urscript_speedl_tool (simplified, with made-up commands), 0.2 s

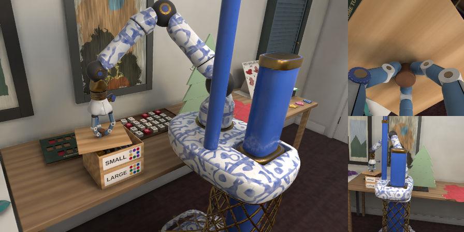R -263 505 873, 0 100 1, 64 1 -77, 16, tips 0 -16 146, 13 8 146, -14 8 147. Base. Camera 707, 2 43 90, 100 -6 0

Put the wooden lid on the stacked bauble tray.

speedl(in_tool([0.124, 0.005, 0.025, -0.01, 0.02, -0.71]), a=5)
rq_move(253)
set_thumb([0.000, 0.000, 0.000])
set_index([0.000, 0.000, 0.000])
set_middle([0.000, 0.000, 0.000])
set_base([0.000, 0.000, 0.00])
